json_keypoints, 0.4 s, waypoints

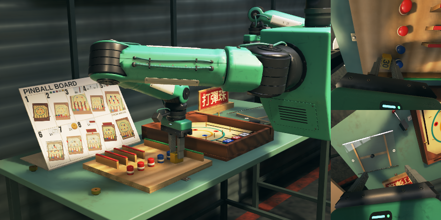R 557 -505 249, 0 0 -100, 29 96 0, 110. L 434 190 24, 0 0 -100, 98 -19 0, 31. Base. Camera -506 1270 519, 66 -72 -23, -74 -67 -2
{"right": {"points": [556.2, -504.7, 368.7, 537.4, -567.2, 248.8, 575.6, -443.0, 248.5]}, "left": {"points": [434.5, 189.5, 144.1, 459.3, 185.0, 24.1, 409.4, 194.5, 24.2]}, "base": [0.0, 0.0, 0.000]}

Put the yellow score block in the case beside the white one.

{"right": {"points": [556.0, -504.6, 368.8, 537.2, -567.2, 249.0, 575.4, -442.9, 248.7]}, "left": {"points": [434.2, 190.0, 144.6, 444.0, 188.2, 24.6, 424.4, 192.0, 24.7]}}
